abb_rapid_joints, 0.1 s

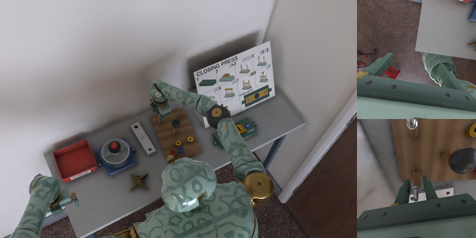R joints 101 9 -109 45 -104 92 -89, 648 -126 85, 1 0 -100, -99 -11 -1, 31. L joints 19 131 -14 130 143 -75 45, 335 399 231, 0 0 -100, 0 -100 0, 110. Torso joints 274. Base. Camera -220 235 1559, 47 -25 -85, -42 -91 3
T_ROB_R: MoveAbsJ [101.2,8.9,-108.7,45.3,-104.2,92.2,-88.7], vmax, fine, tool0;
T_ROB_R: g_MoveTo 30.7;
T_ROB_L: MoveAbsJ [19.1,131.1,-14.4,129.9,142.7,-74.8,44.5], vmax, fine, tool0;
T_ROB_L: g_MoveTo 110.0;
Set_torso [273.6];
Set_base [0.0,0.0,0.0];

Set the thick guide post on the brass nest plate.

T_ROB_R: MoveAbsJ [101.3,9.1,-108.7,45.7,-104.2,92.0,-89.0], vmax, fine, tool0;
T_ROB_R: g_MoveTo 0.0;
Set_base [0.0,0.1,0.0];
